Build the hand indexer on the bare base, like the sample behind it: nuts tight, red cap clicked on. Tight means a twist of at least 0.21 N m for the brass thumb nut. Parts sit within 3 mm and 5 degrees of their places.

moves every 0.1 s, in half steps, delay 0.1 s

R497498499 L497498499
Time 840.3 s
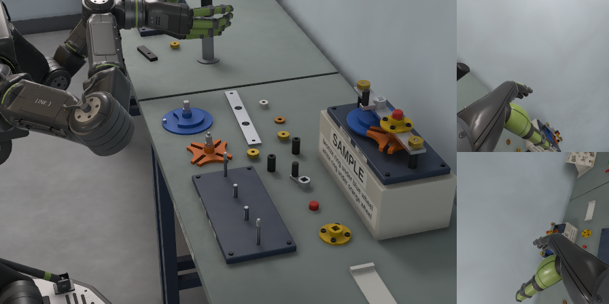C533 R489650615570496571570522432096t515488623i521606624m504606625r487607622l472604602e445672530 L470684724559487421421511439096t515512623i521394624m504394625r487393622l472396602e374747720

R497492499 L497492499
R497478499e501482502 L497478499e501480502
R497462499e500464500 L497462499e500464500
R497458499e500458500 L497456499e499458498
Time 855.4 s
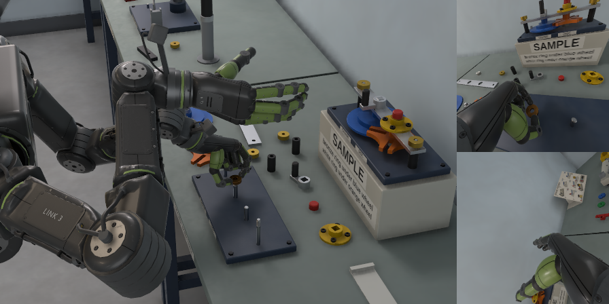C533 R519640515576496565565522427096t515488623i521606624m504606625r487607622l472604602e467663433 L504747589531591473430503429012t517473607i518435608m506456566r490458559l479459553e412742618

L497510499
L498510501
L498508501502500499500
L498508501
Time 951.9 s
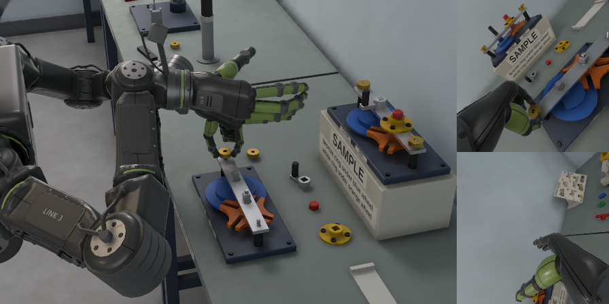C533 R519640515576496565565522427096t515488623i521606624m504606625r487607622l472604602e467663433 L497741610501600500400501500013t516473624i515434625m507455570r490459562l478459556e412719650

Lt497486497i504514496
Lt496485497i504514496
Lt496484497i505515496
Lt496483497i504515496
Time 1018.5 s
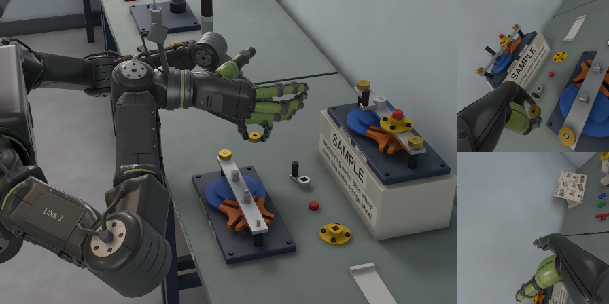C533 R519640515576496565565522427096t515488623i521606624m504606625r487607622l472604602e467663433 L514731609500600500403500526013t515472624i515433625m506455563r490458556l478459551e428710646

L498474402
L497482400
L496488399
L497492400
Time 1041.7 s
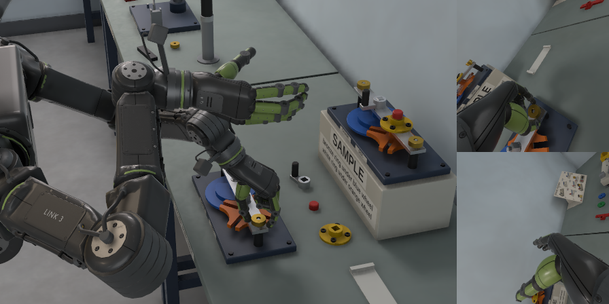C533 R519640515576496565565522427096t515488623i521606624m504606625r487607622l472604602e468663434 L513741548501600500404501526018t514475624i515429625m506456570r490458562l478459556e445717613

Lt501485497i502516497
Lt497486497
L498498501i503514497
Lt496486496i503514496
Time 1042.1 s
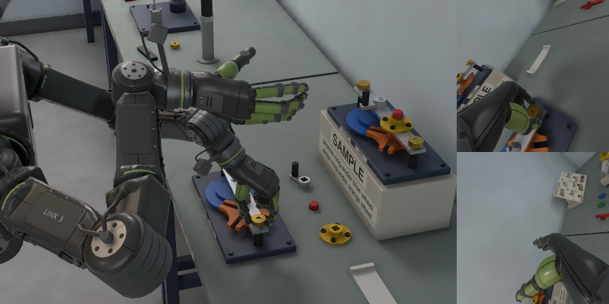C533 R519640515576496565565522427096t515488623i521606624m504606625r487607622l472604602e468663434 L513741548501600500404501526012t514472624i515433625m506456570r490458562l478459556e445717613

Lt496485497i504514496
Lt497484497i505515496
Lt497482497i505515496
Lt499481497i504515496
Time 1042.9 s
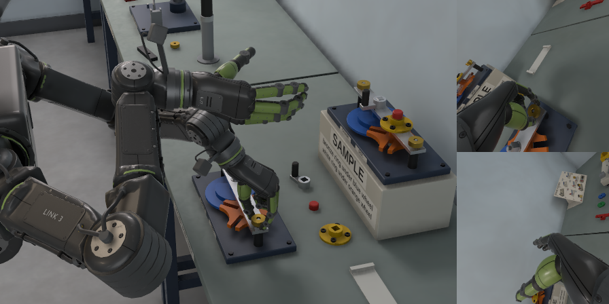C533 R519640515576496565565522427096t515488623i521606624m504606625r487607622l472604602e468663434 L513741548501600500404501526004t500467625i528440625m506456570r490458562l478459556e445716613

Li505497500
Lt502504500i500494500
Lt510507500i492491500
Lt516509500i484491500
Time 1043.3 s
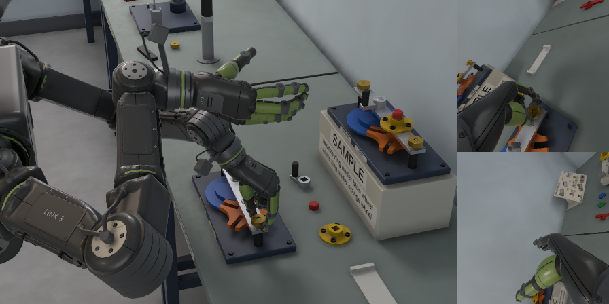C533 R519641515576496565565522427096t515488623i521606624m504606625r487607622l472604602e468663434 L514741548501600500403501526008t498468625i531436625m506456570r490458562l478459556e445717613

Lt516507500i484494500
Lt511500499i491501499
Lt505491498i497510498
Lt502485497i501515498
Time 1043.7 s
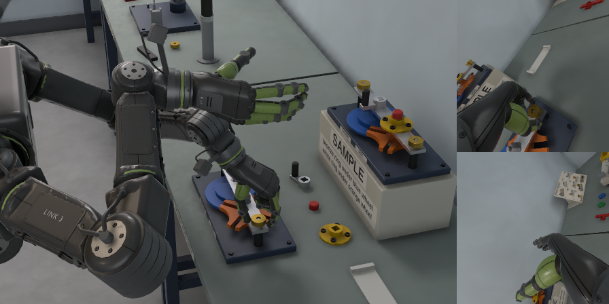C533 R519640515576496565565522427096t515488623i521606624m504606625r487607622l472604602e468663434 L513741548501600500404501526018t514476625i515429625m506456570r490458562l478459556e445717613

Lt498486497i502515497
Lt497486497
Li503514497
Lt496485497i504514496
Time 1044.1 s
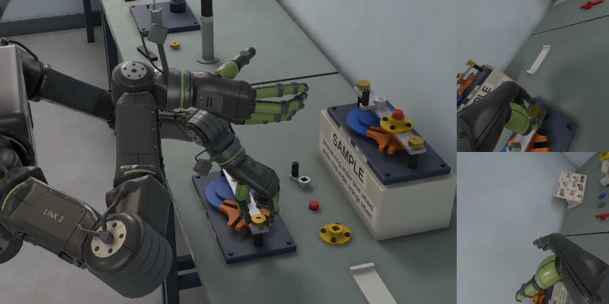C533 R519640514576496565565522427096t515488623i521606624m504606625r487607622l472604602e468663434 L513741548501600500404501526013t514472624i515433625m506456570r490458562l478459556e445717613

Lt496484497i505515496
Lt496483497i505515496
Lt498482497i504515496
Lt500481497i503516496
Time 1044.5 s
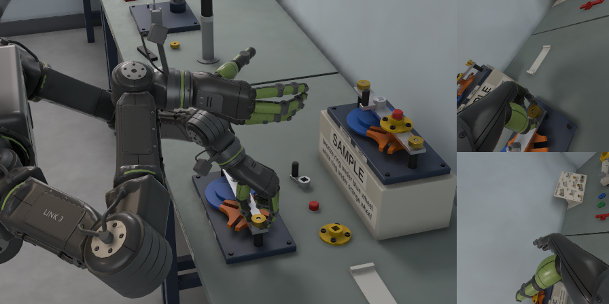C533 R519640515576496565565522427096t515488623i521606624m504606625r487607622l472604602e468663434 L513741548501600500404501526010t506471625i522435625m506456570r490458562l478459556e445717613

Lt502481498
Lt496495500i504503500
Lt496499500i504499500
Lt496500499i505497500
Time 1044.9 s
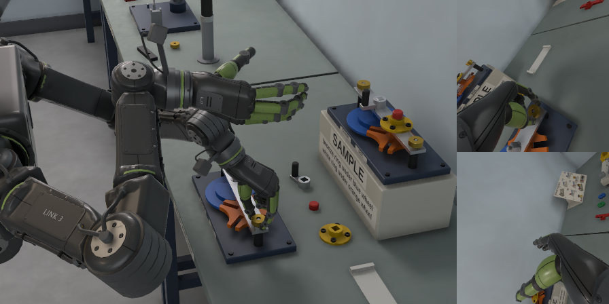C533 R519640515575496565565522427096t515488623i521606624m504606625r487607622l472604602e468663434 L513741548501600500403501526004t499467625i530440625m506456570r490458562l478459556e445716613

Lt499502500i501496500
Lt506506500i495492500
Lt514509500i487491500
Lt517508500i483493500
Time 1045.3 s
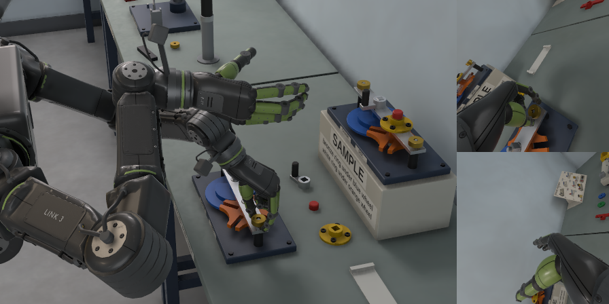C533 R519640515576496565565522427096t515488623i521606624m504606625r487607622l472604602e468663434 L514741548501600500404501526010t500470625i529433625m506456570r490458562l478459556e445717613

Lt514503499i488499500
Lt507495498i495506499
Lt503487498i501513498
Lt501484497i502515497
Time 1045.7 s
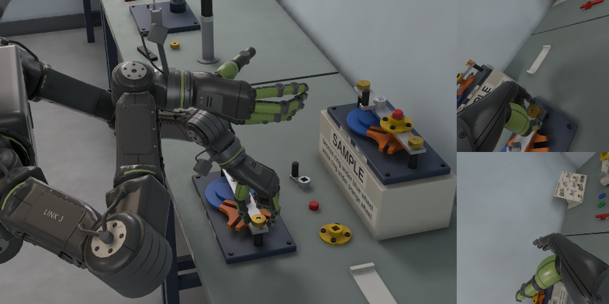C533 R519640515576496565565522427096t515488623i521606624m504606625r487607622l472604602e468663434 L513741548501600500404501526015t515474624i515431625m506456570r490458562l478459556e445717613

Lt498486497i502514497
Lt497486497
Lt496486496i503514496
Lt495485497i504514496
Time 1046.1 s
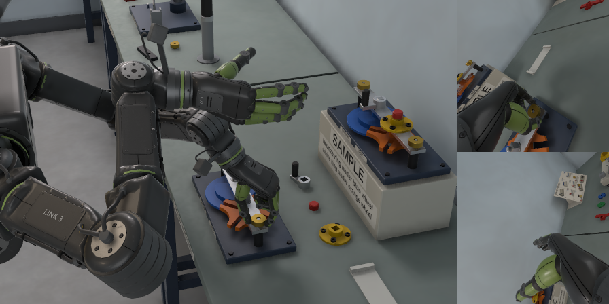C533 R519640514576496565565522427096t515488623i521606624m504606625r487607622l472604602e468663434 L513741548501600500404501526012t514472625i516433625m506456570r490458562l478459556e445717613

Lt496483497i505515496
Lt497482497i505515496
Lt498481497i503516496
Lt500481497i501516496
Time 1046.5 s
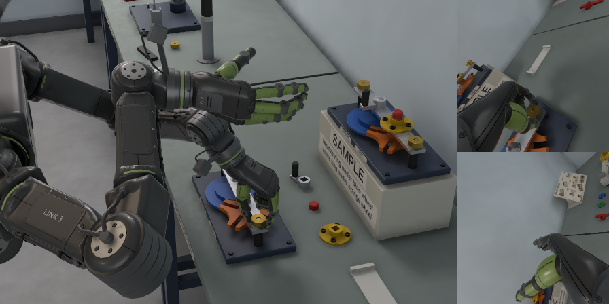C533 R519640515576496565565522427096t515488623i521606624m504606625r487607622l472604602e468663434 L513741548501600500404501526009t506470625i524436625m506456570r490458562l478459556e445717613

hold
Lt496497500i504501500
Lt495500500i505498500
Lt496501500i504496500
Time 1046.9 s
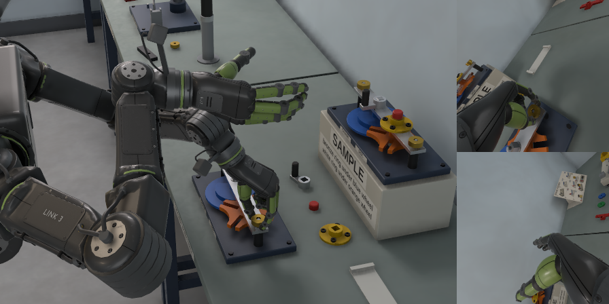C533 R519640515576496565565522427096t515488623i521606624m504606625r487607622l472604602e468663434 L513741548501600500403501526005t499467625i530440625m506456570r490458562l478459556e445717613

Lt502504500i498493500
Lt511508500i490491500
Lt517509500i484492500
Lt516505499i486496500
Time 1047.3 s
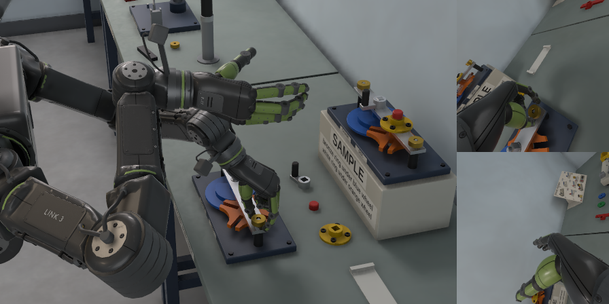C533 R519640515576496565565522427096t515488623i521606624m504606625r487607622l472604602e468663434 L514741548501600500404501526014t503472625i526431625m506456570r490458562l478459556e445717613

Lt510498499i492503500
Lt504490498i498511498
Lt501485497i501516497
Lt497486497i502514497
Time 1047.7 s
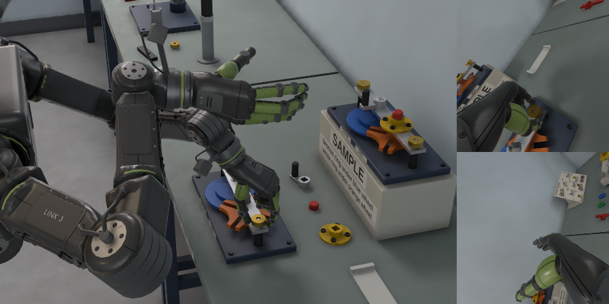C533 R519640515576496565565522427096t515488623i521606624m504606625r487607622l472604602e468663434 L513741548501600500404501526014t516473624i515432625m506456570r490458562l478459556e445717613

Lt497486497
Lt496486497i503514496
Lt496485497i504514496
Lt496484497i505515496
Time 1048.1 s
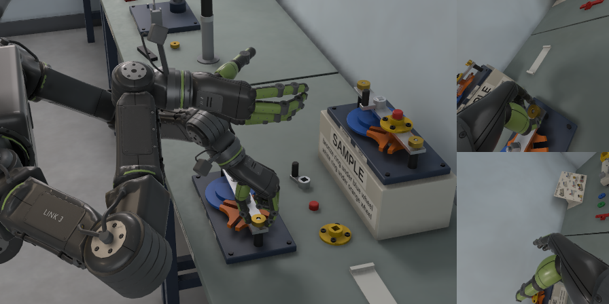C533 R519640514576496565565522427096t515488623i521606624m504606625r487607622l472604602e468663434 L513741548501600500404501526012t513472625i516433625m506456570r490458562l478459556e445717613

Lt496482497i505515496
Lt497481497i504515496
Lt499481497i502516496
Lt501481497i500515496
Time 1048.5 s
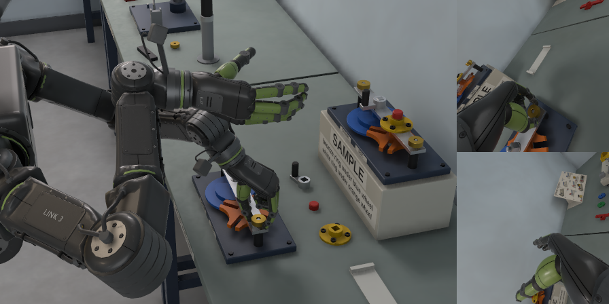C533 R519640515576496565565522427096t515488623i521606624m504606625r487607622l472604602e468663434 L513741548501600500404501526008t504469625i525437625m506456570r490458562l478459556e445717613

Lt496496500i504502500
Lt496499500i505499500
Lt496500499i505497500
Lt500503500i501495500
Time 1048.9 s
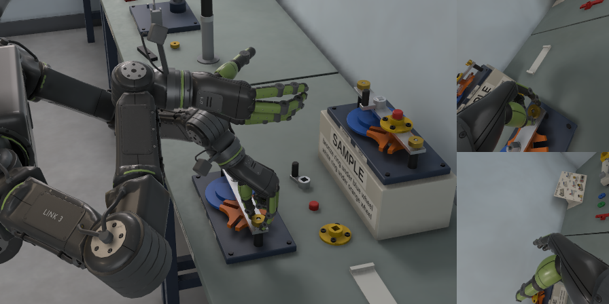C533 R519640515576496565565522427096t515488623i521606624m504606625r487607622l472604602e468663434 L513741548501600500403501526005t498468625i531439625m506456570r490458562l478459556e445717613

Lt507507500i493492500
Lt515509500i486491500
Lt517507500i484494500
Lt512501499i489500500
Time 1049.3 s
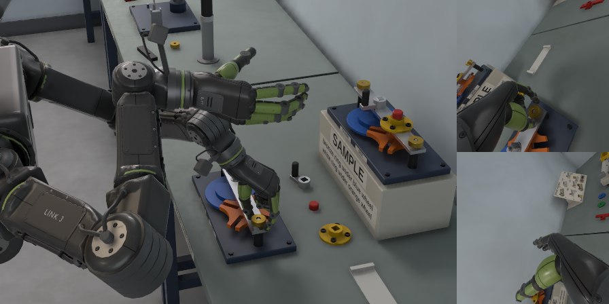C533 R519640515576496565565522427096t515488623i521606624m504606625r487607622l472604602e468663434 L514741548501600500404501526014t504473625i525431625m506456570r490458562l478459556e445717613

Lt506493499i496508499
Lt502486497i500514497
Lt501484497i502515497
Lt498486497
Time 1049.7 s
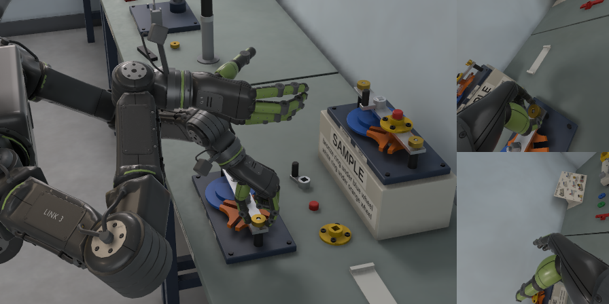C533 R519640515576496565565522427096t515488623i521606624m504606625r487607622l472604602e468663434 L513741548501600500404501526013t515472624i515433625m506456570r490458562l478459556e445717613

L498498501t497486497i503514497
Lt497485496i504514496
Lt496484497i505514496
Lt496483497i505515496
Lt497482497i504515496
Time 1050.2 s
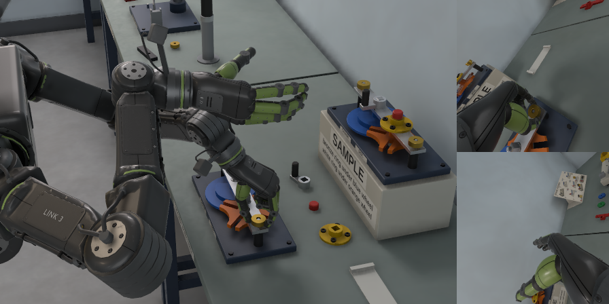C533 R519640515576496565565522427096t515488623i521606624m504606625r487607622l472604602e468663434 L513741548501600500404501526012t509472625i520435625m506456570r490458562l478459556e445717613

Lt499481497i502515496
Lt501481497i500515496
Lt503482498
Lt496497500i504500500
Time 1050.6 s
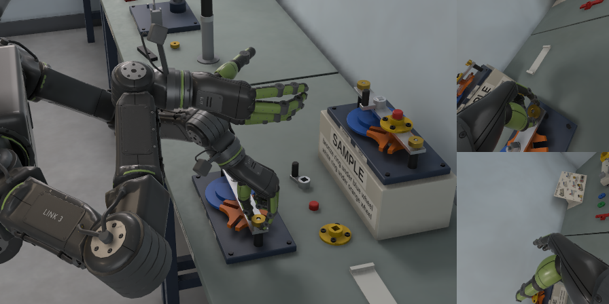C533 R519640515576496565565522427096t515488623i521606624m504606625r487607622l472604602e468663434 L513741548500600500404501526004t501467625i528440625m506456570r490458562l478459556e445717613

Lt495500499i505497500
Lt498502500i504495500
Lt504505500i497492500
Lt512508500i488491500
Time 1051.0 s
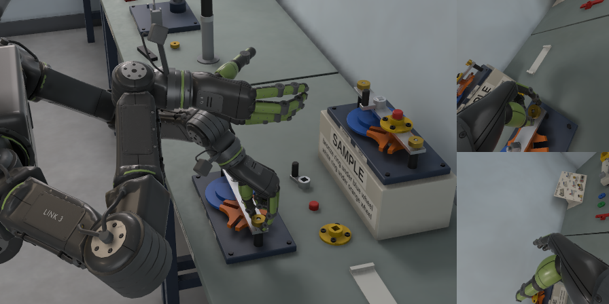C533 R519641515576496565565522427096t515488623i521606624m504606625r487607622l472604602e468663434 L514741548501600500403501526006t496468624i532437625m506456570r490458562l478459556e445717613

Lt517508500i483492500
Lt515504499i487497500
Lt509496499i494505500
Lt504488498i500512498
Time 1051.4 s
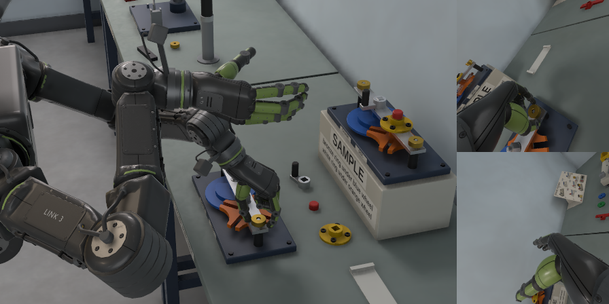C533 R519640515576496565565522427096t515488623i521606624m504606625r487607622l472604602e468663434 L513741548501600500404501526018t514475624i515429625m506456570r490458562l478459556e445717613

Lt501485497i502516497
Lt498486497i502514497
Lt497486497
Li503514496
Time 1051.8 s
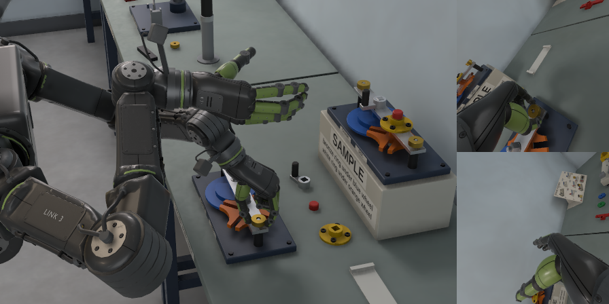C533 R519640515576496565565522427096t515488623i521606624m504606625r487607622l472604602e468663434 L513741548501600500404501526013t514472625i515433625m506456570r490458562l478459556e445717613

Lt496485497i504514496
Lt496483497i505515496
Lt496482497i505515496
Lt498481497i504515496
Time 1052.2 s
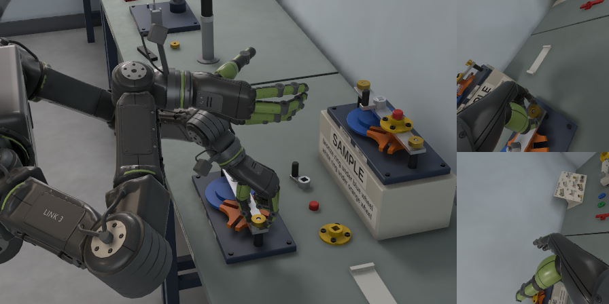C533 R519640515576496565565522427096t515488623i521606624m504606625r487607622l472604602e468663434 L513741548501600500404501526010t506471625i522435625m506456570r490458562l478459556e445717613

Lt500481497i502515496
Lt502481497i499515496
Lt496496500i503501500
Lt496499499i505498500
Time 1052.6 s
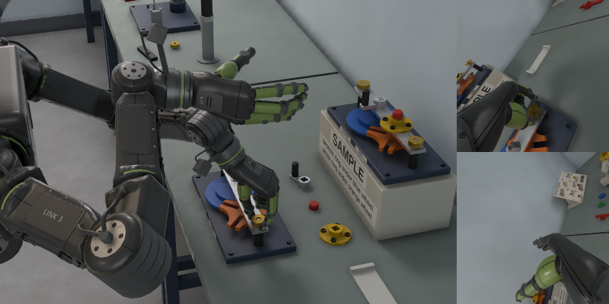C533 R519640515576496565565522427096t515488623i521606624m504606625r487607622l472604602e468663434 L513741548500600500404501526003t499467625i529441625m506456570r490458562l478459556e445717613

Lt497501499i505496500
Lt501504500i500494500
Lt509508500i492491500
Lt516509500i485492500
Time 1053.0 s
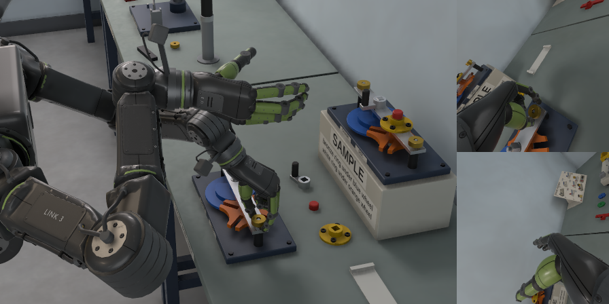C533 R519641515576496565565522427096t515488623i521606624m504606625r487607622l472604602e468663434 L514741548501600500404501526011t499471625i530434625m506456570r490458562l478459556e445717613

Lt517506500i485494500
Lt511499500i490501500
Lt505491499i497509499
Lt502485497i501515497
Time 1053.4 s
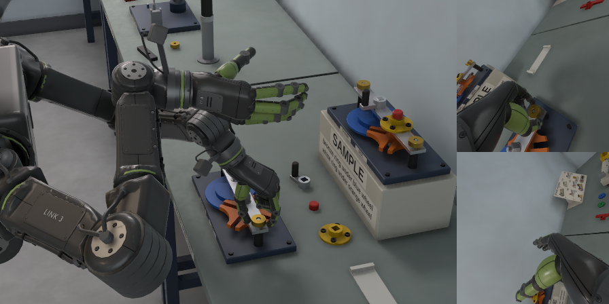C533 R519640515576496565565522427096t515488623i521606624m504606625r487607622l472604602e468663434 L513741548501600500404501526015t516474625i515431625m506456570r490458562l478459556e445717613

Lt498485497i502515497
Lt497486497
Lt497486497i503513497
Lt496485496i504514496
Lt496484496i505514496
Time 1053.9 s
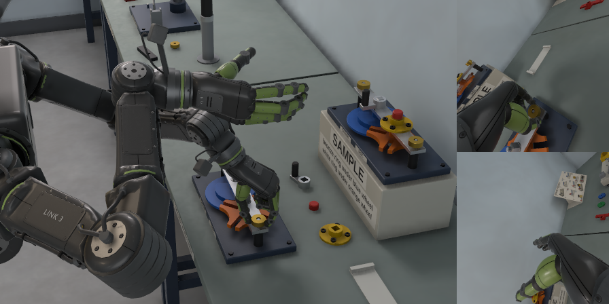C533 R519640514576496565565522427096t515488623i521606624m504606625r487607622l472604602e468663434 L513741548501600500404501526012t513472625i516433625m506456570r490458562l478459556e445717613

Lt497483497i505515496
Lt498482497i504515496
Lt499481497i502515496
Lt501481497i500515496
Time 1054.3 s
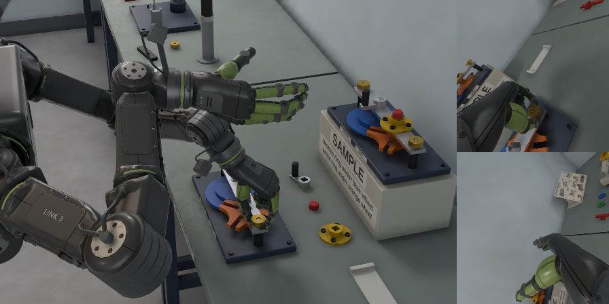C533 R519640515576496565565522427096t515488623i521606624m504606625r487607622l472604602e468663434 L513741548501600500404501526008t504470625i525437625m506456570r490458562l478459556e445717613

Lt496495500i504502500
Lt495498500i504499500
Lt496500499i505497500
Lt499501499i502495500
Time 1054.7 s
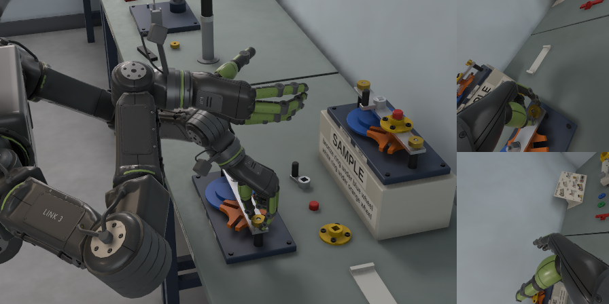C533 R519640515576496565565522427096t515488623i521606624m504606625r487607622l472604602e468663434 L513741548501600500403501526005t497468625i531439625m506456570r490458562l478459556e445717613

Lt506506500i495492500
Lt514509500i487491500
L496498501t517508500i483493500
Lt513502500i488498500
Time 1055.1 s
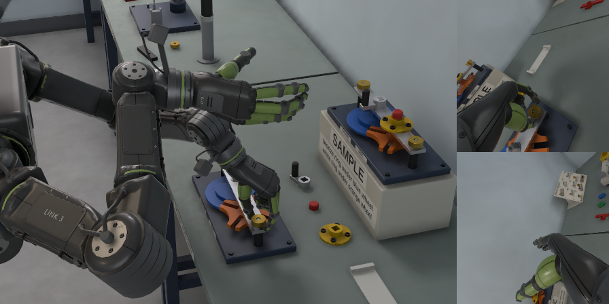C533 R519640515576496565565522427096t515488623i521606624m504606625r487607622l472604602e468663434 L514741548501600500404501526016t506474625i523430625m506456570r490458562l478459556e445717613

Lt507494499i495506499
Lt502487498i500514498
L498498501t501485497i502516497
Lt498486497
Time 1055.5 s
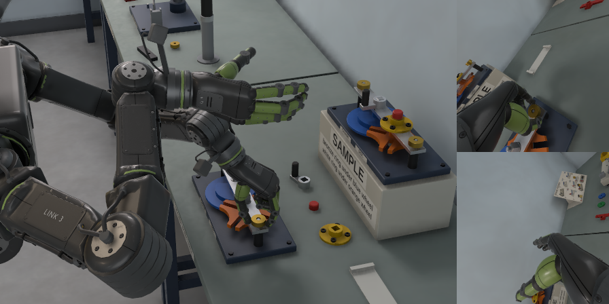C533 R519640515576496565565522427096t515488623i521606624m504606625r487607622l472604602e468663434 L513741548501600500404501526013t515472624i515433625m506456570r490458562l478459556e444717613

Lt497486497
Lt496486496i503514496
Lt496485496i505514496
Lt496483497i506515496
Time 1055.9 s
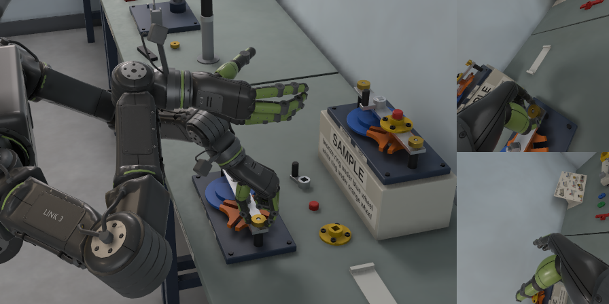C533 R519640514576496565565522427096t515488623i521606624m504606625r487607622l472604602e468663434 L513741548501600500404501526012t512472625i516433625m506456570r490458562l478459556e445717613

Lt497482497i505515496
Lt499481497i503515496
Lt501481497i501515496
Lt503482498i499515496
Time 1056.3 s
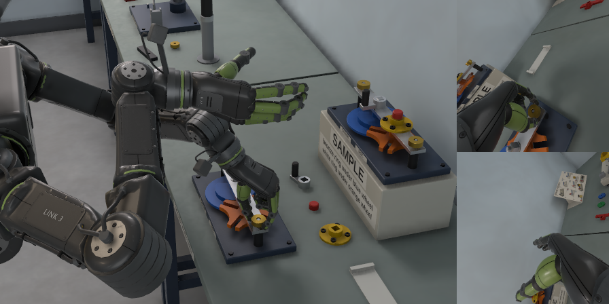C533 R519640515576496565565522427096t515488623i521606624m504606625r487607622l472604602e468663434 L513741548501600500403501526007t503469625i526438625m506456570r490458562l478459556e444717613

Lt496497500i504501500
Lt496500499i505497500
Lt497502499
Lt502505500i498493501
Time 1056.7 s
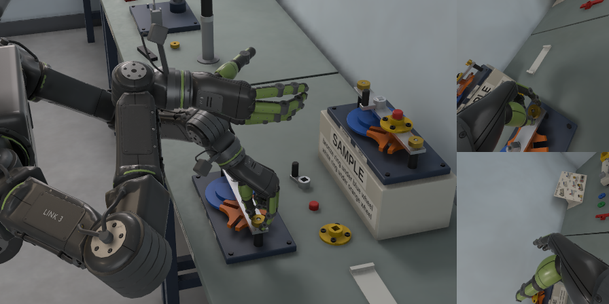C533 R519640515576496565565522427096t515488623i521606624m504606625r487607622l472604602e468663434 L513741548501600500403501526004t498467625i531440625m506456570r490458562l478459556e445717613

Lt511508500i490491500
Lt517508500i484492500
Lt516504500i486496500
Lt510498499i492503499
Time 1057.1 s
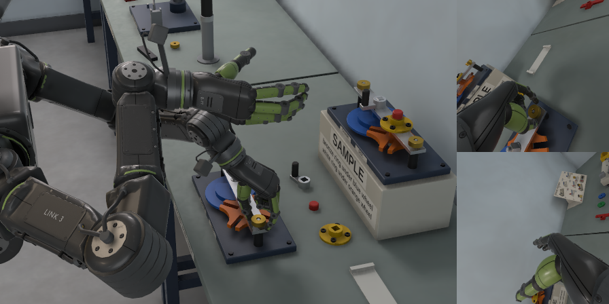C533 R519640515576496565565522427096t515488623i521606624m504606625r487607622l472604602e468663434 L514741548501600500404501526016t506474624i523430625m506456570r490458562l478459556e445717613

Lt504490498i498511498
Lt501485497i501515497
Lt498486497i502514497
Lt497486497
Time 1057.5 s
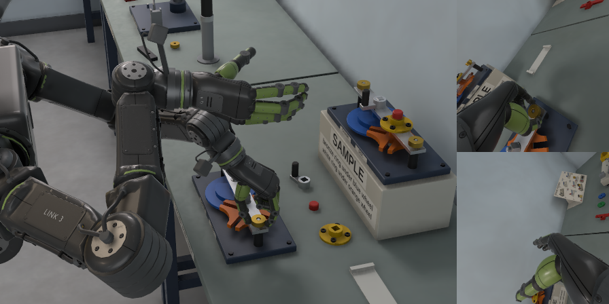C533 R519640515576496565565522427096t515488623i521606624m504606625r487607622l472604602e468663434 L513741548501600500404501526013t515472624i515433625m506456570r490458562l478459556e445717613

Lt496486497i503514497
Lt496485497i504514497
Lt496484497i505514496
Lt497482497i505515496
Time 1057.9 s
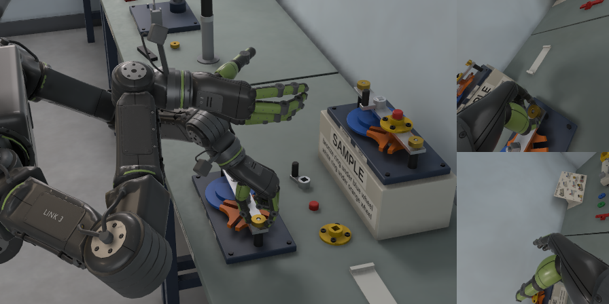C533 R519640514576496565565522427096t515488623i521606624m504606625r487607622l472604602e468663434 L513741548501600500404501526012t511472625i517434625m506456570r490458562l478459556e445717613

Lt498481497i504515496
Lt500481497i502515496
Lt502482498i499515496
Lt497496500i503502500
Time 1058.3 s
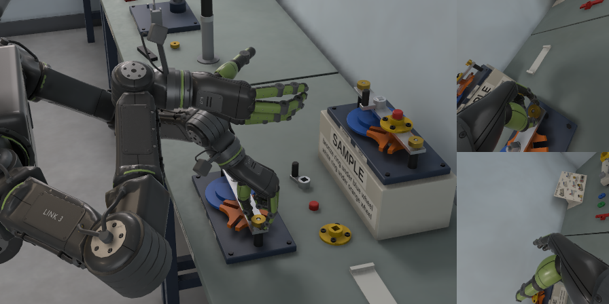C533 R519640515576496565565522427096t515488623i521606624m504606625r487607622l472604602e468663434 L513741548501600500404501526005t501468625i527439625m506456570r490458562l478459556e445717613

Lt496499500i505499500
Lt496500499i505497500
Lt500502500i501495500
Lt507507500i493492500
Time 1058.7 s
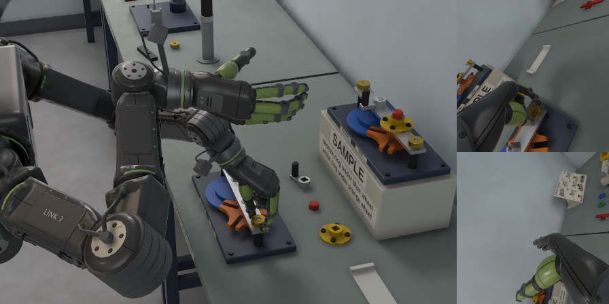C533 R519640515576496565565522427096t515488623i521606624m504606625r487607622l472604602e468663434 L514741548501600500403501526005t497468625i532439625m506456570r490458562l478459556e445717613

Lt515509500i486491500
Lt517507500i484493500
Lt512501499i489499500
Lt506493499i496508499
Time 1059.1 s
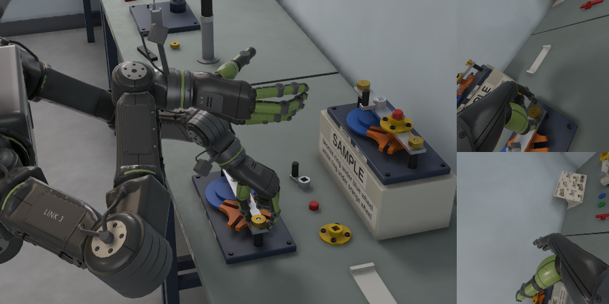C533 R519640515576496565565522427096t515488623i521606624m504606625r487607622l472604602e468663434 L513741548501600500404501526018t512475625i517428625m506456570r490458562l478459556e445717613

Lt503486497i501515497
Lt502485497i502515497
Lt498486497i502514497
Lt497486497i503514497
